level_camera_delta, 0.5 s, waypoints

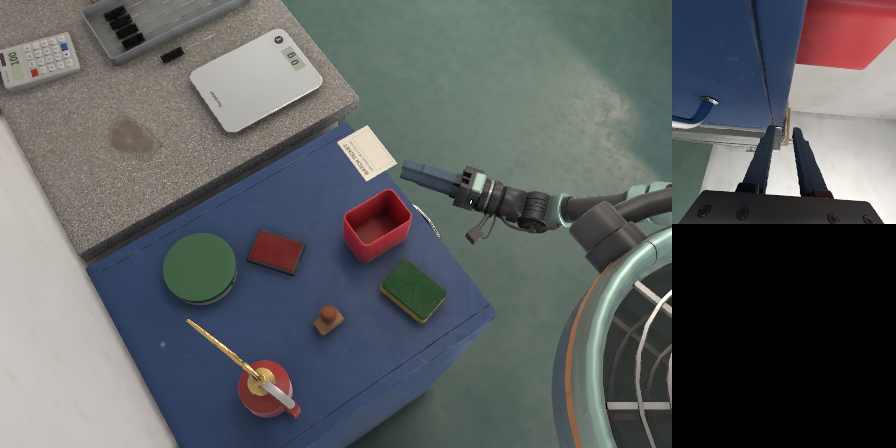R 140 1020 551, -94 0 35, 0 -100 0, 25. Camera 1020, 0 92 40, 100 0 0

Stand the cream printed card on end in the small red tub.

R480500506500500500490
